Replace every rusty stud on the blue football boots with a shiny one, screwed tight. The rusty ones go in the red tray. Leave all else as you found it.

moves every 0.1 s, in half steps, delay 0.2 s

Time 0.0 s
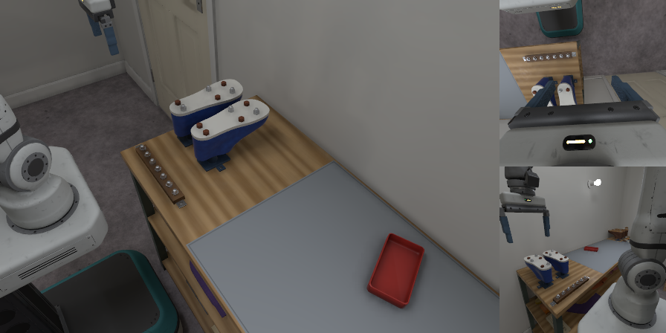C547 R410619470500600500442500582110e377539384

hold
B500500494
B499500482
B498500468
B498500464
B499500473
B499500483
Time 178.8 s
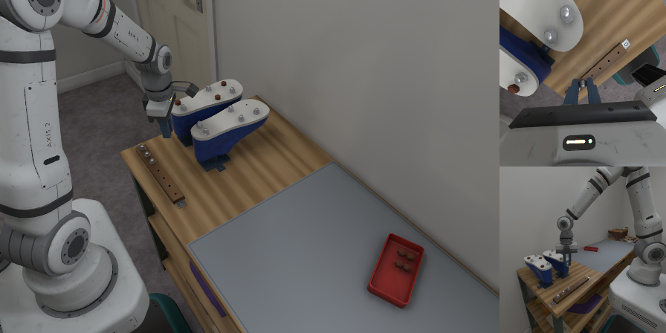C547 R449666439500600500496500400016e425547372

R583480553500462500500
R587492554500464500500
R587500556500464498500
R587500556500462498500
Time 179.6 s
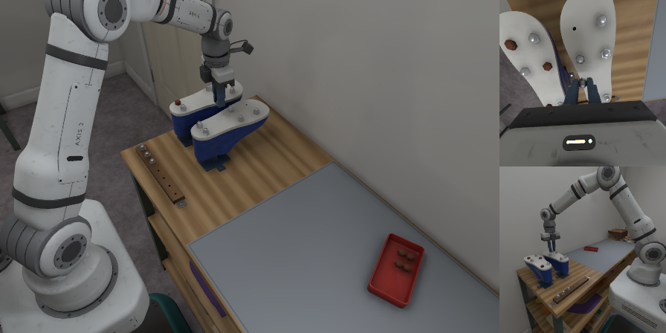C547 R485659461500600500550500413016e441558387

R564504539500472498500
R546508527500480500500
R524504515
hold
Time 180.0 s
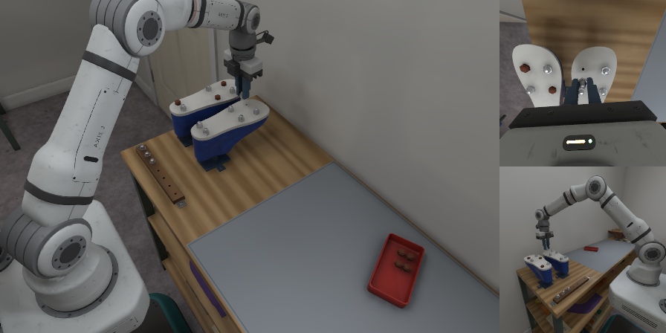C547 R499660470500600500567500426016e451569396

hold
hold
R500516500
R498530500
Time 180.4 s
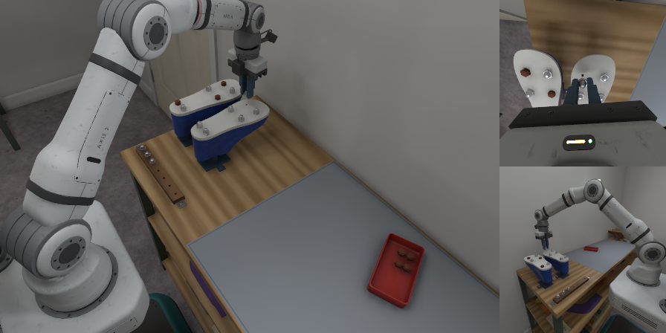C547 R502660472500600500570500428016e453572398

R498530498
R500522500
R500514500502506500500
R500512500502514500500
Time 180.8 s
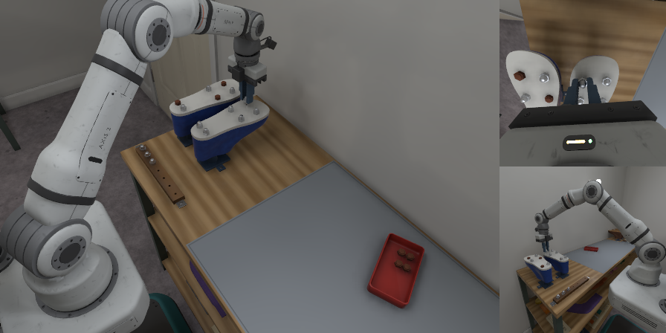C547 R502666472500600500570500428016e454573399

R500510498500526498500
R500508500500532500500
R500506500500522500500
hold
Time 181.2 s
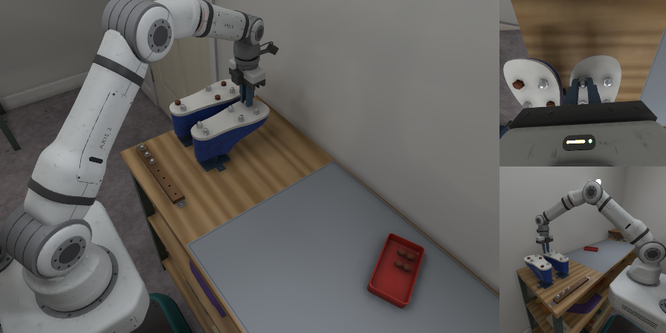C547 R502668472500600500559500419016e454573399

hold
R500506500500546500500
R500506500500592500500
R500504500500610500500
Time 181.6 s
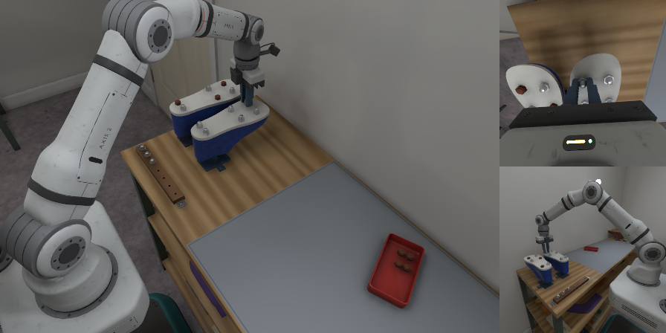C547 R502668472500600500550500414016e454574400

R500504500500612500500
R500504500500612500500
R500504500500612500500
R500504500500612500500
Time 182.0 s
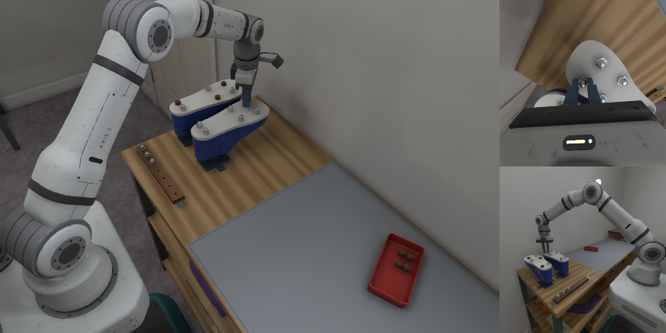C547 R502668472500600500482500402016e454574400

R500504500500612500500
R500504500500612500500
R500504500500612500500
R500504500500612500500
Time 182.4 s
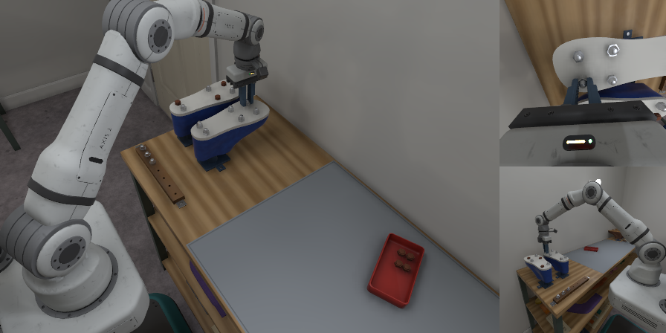C547 R502668472500600500410500456016e454574400

R500504500500612500500
R500504500500612500500
R500504500500612500500
R500504500500612498500
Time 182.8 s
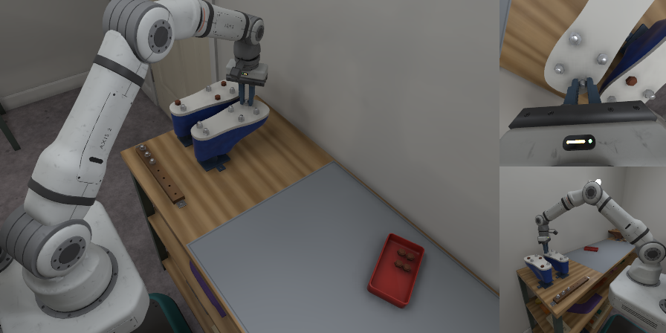C547 R502668472500600500407500536016e454574400

R500504500500612498500
R500504500500612500500
R500504500500614500500
R500504500500614500500
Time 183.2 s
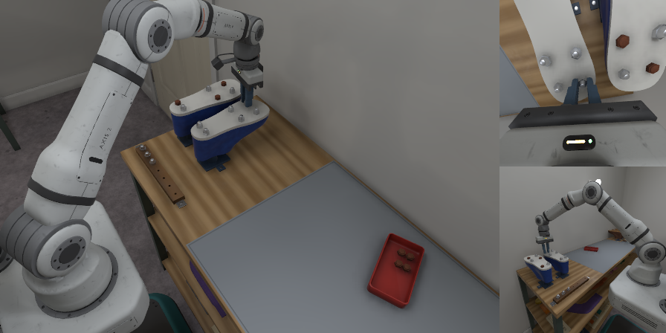C547 R502668472500600500464500593016e454574400

R500502500500612500500
R500502500500612500500
R500502500500612500500
R500502500500612498500
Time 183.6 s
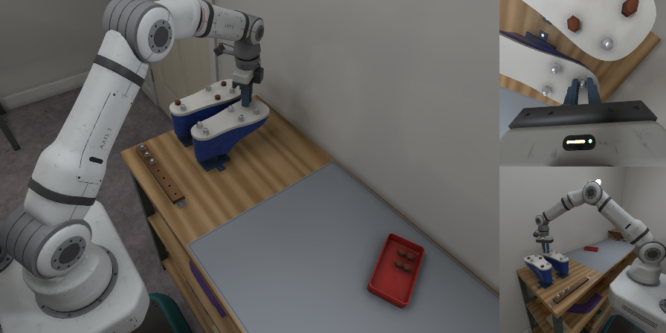C547 R502668472500600500545500589016e454574400

R500502500500612498500
R500502500500610500500
R500502500500602500500
R500502500500566498500
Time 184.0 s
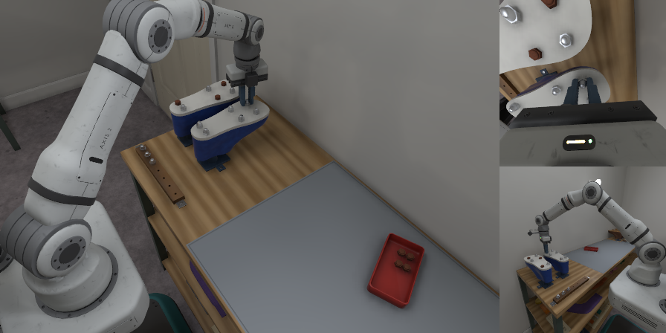C547 R502668472500600500597500526016e454574400

hold
R500502500500504500500
hold
R500502500500498500510
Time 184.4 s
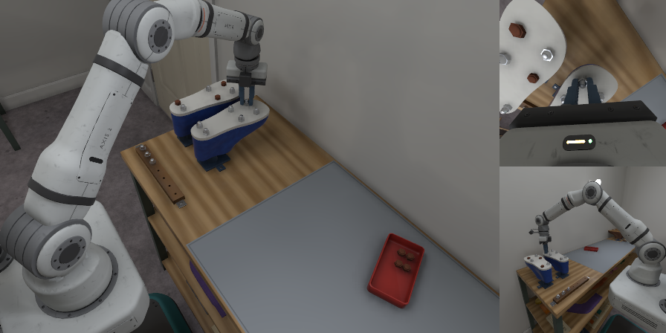C547 R502668472500600500599500487016e454574400

R500502500500496500508
R500502500500494500500
R500502500500488500500
R500498500500480500500
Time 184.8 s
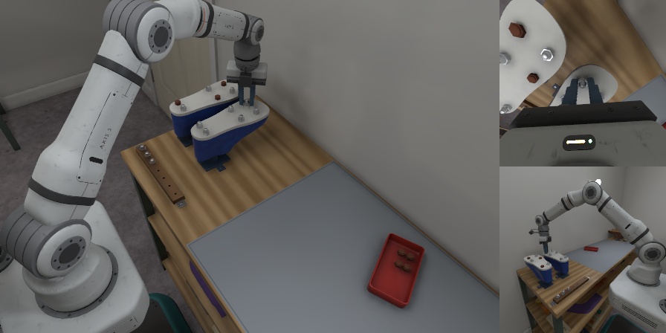C547 R502669472500600500599500488024e454574400

R500498500500460500500
R500500500500438500500
R500500498500418500500
R500498500500404500500
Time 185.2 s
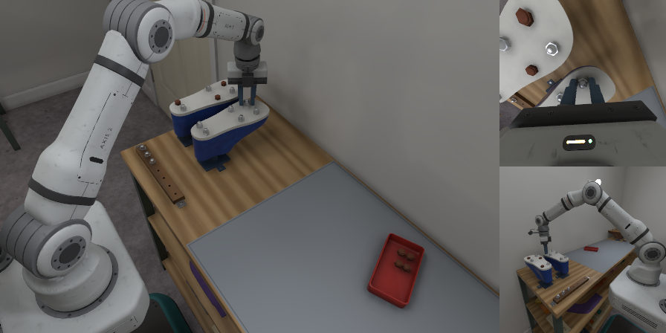C547 R502669472500600500599500511024e454574400

R500498500500396500500
R500500500500394500500
R500500500500394500500
R500498500500396500500
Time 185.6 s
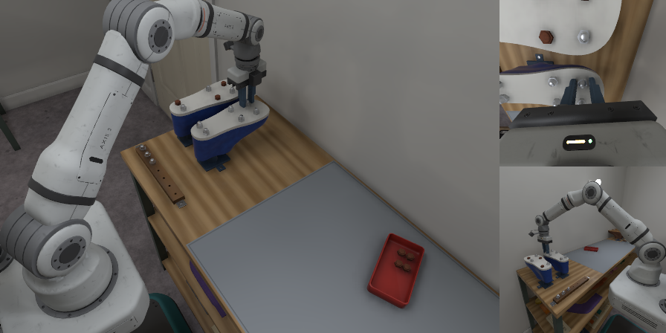C547 R502668472500600500567500574024e454574400

R500498500500396500500
R500498500500394500500
R500500500500394500500
R498500500498396500500
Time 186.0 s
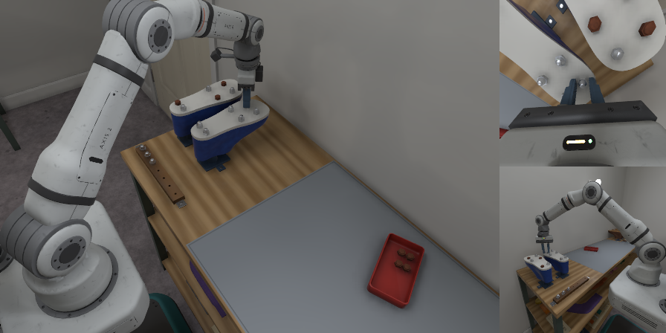C547 R502668472500600500505500600024e454574400

R498500500498396500500
R500498500500394500500
R500500498500394502500
R500500498500396500500
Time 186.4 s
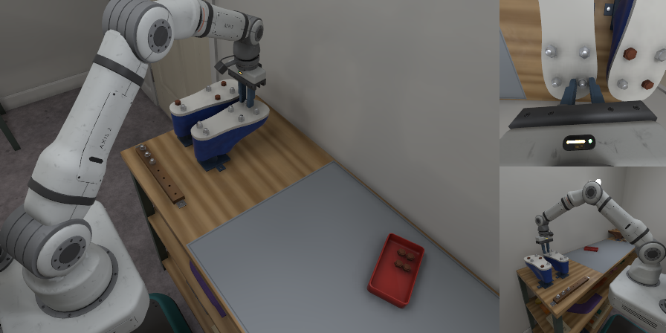C547 R502668472500600500433500574024e454574400

R500500500500396500500
R500498500500394500500
R500500500500394500500
R500500500500398500500
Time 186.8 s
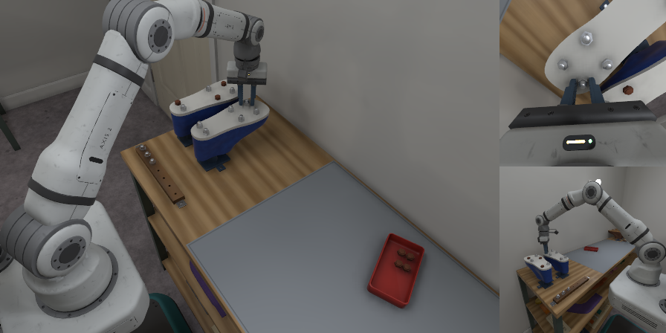C547 R502668472500600500400500495024e454574400

R500500500500410500500
R500498500500426500476
R500500500500454500500
R500500500500482500500
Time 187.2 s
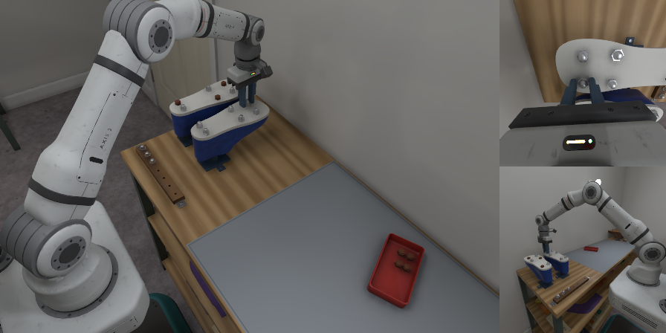C547 R502668472500600500423500436024e454574400

R500500500500506498500
R500500500500526498500
R500500500500560500500
R500500500500592500500
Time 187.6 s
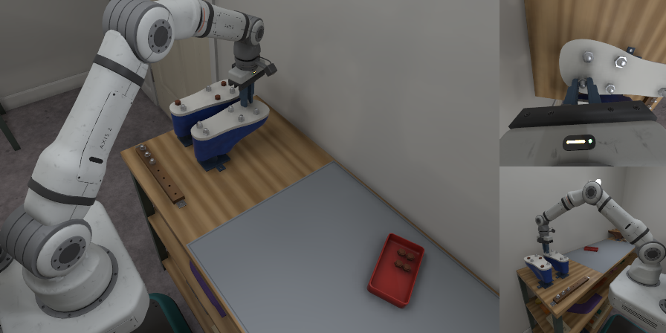C547 R502668472500600500436500423016e454574400

R500500500500606500500
R500500500500608500500
R500500500500610500500
R500500500500610500500
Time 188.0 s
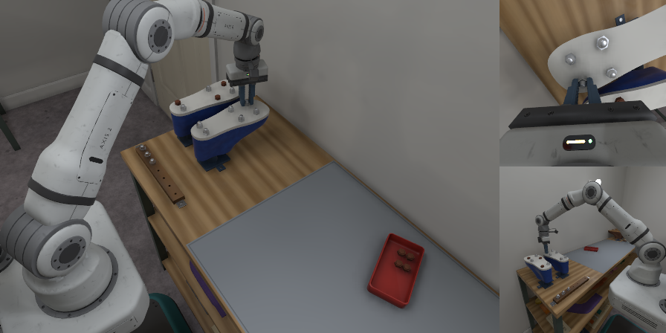C547 R502668472500600500404500472016e454574400

R500500500500610500500
R500500500500610500500
R500500500500608500500
R500500500500608498500
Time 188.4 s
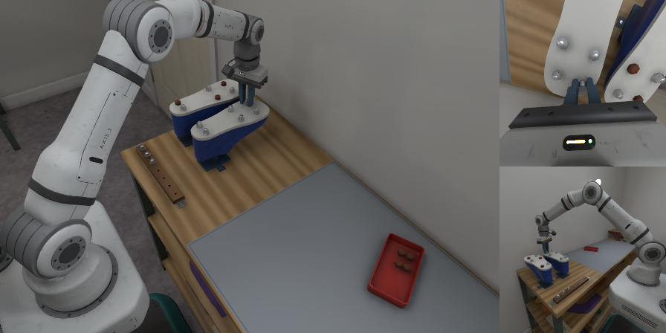C547 R502668472500600500414500551016e454574400

R500500500500610498500
R502500500502610500500
R502500500502608500500
R502500500500608498500
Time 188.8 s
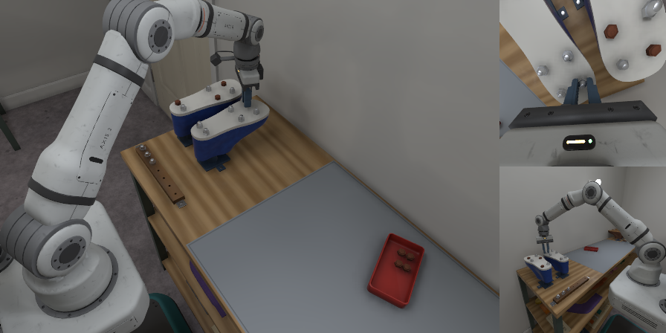C547 R502668472500600500489500599016e454574400

R500500500500610498500
R500500500500610500500
R500500500500610500500
R500500500500608500500
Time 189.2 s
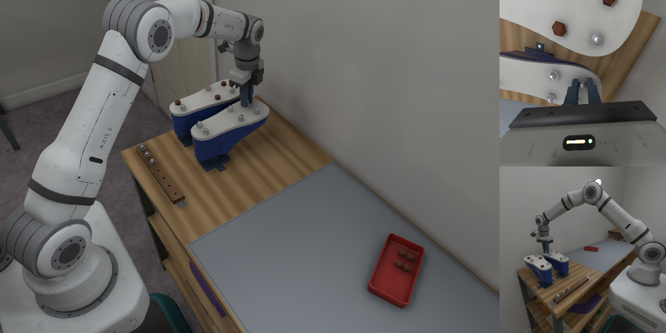C547 R502668472500600500565500576016e454574400

R500500500500608500500
R500500500500602498500
R500500500500564498500
R500500500500524500500
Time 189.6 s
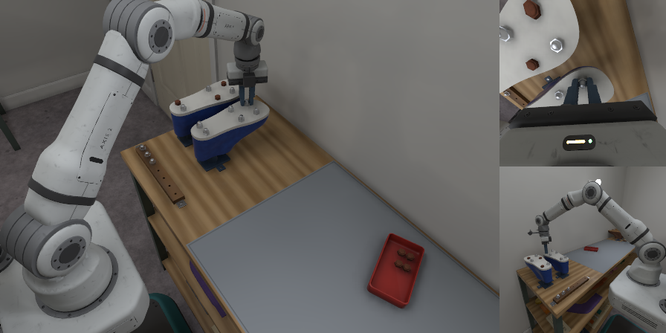C547 R502668472500600500600500506016e454574400

hold
hold
R500500500500498500510
R500500500500494500508
R500500500500488500500
